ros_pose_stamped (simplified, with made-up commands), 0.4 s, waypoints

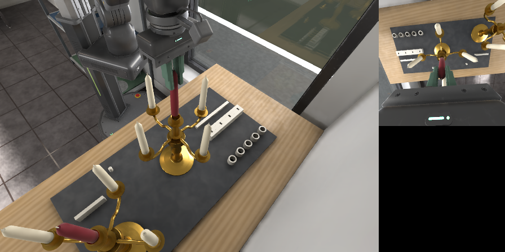R 518 -432 431, 8 -4 -100, -45 -89 0, 16. Camera 649 -738 742, -16 54 -83, 94 33 4
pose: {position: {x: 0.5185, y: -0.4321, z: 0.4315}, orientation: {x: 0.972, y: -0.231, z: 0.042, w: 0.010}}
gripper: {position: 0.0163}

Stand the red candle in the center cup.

pose: {position: {x: 0.5190, y: -0.4318, z: 0.4295}, orientation: {x: 0.972, y: -0.231, z: 0.042, w: 0.010}}
gripper: {position: 0.0003}
